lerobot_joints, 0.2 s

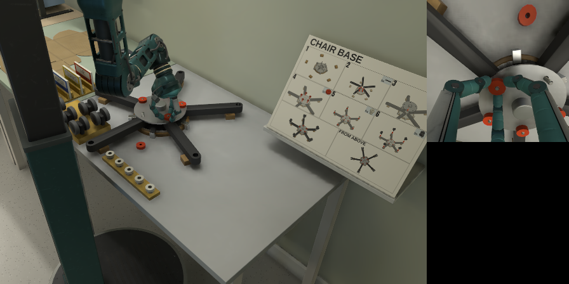R joints -46 -3 96 -36 -113 -66, 292 135 850, 0 0 -100, -24 97 0, 27, tips 0 -22 152, 17 10 152, -20 12 153. Torso joints 809. Base. Camera -169 -935 1640, 41 67 -61, 87 -50 4
{"j1.pos": -46.3, "j2.pos": -2.7, "j3.pos": 95.8, "j4.pos": -36.2, "j5.pos": -112.7, "j6.pos": -65.9, "grip.pos": 18, "thumb_x.pos": 0.0, "thumb_y.pos": -22.3, "thumb_z.pos": 151.5, "index_x.pos": 17.3, "index_y.pos": 10.0, "index_z.pos": 151.6, "middle_x.pos": -20.4, "middle_y.pos": 11.8, "middle_z.pos": 152.7, "t1.pos": 809.3, "forward.pos": 0.0, "left.pos": 0.0, "turn_left.pos": 0.0}

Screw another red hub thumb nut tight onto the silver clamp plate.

{"j1.pos": -45.9, "j2.pos": -2.6, "j3.pos": 95.6, "j4.pos": -36.1, "j5.pos": -112.5, "j6.pos": -66.0, "grip.pos": 19, "thumb_x.pos": 0.0, "thumb_y.pos": -22.5, "thumb_z.pos": 151.4, "index_x.pos": 18.3, "index_y.pos": 10.0, "index_z.pos": 151.6, "middle_x.pos": -21.4, "middle_y.pos": 12.8, "middle_z.pos": 152.6, "t1.pos": 809.2, "forward.pos": -0.1, "left.pos": 0.0, "turn_left.pos": 0.0}
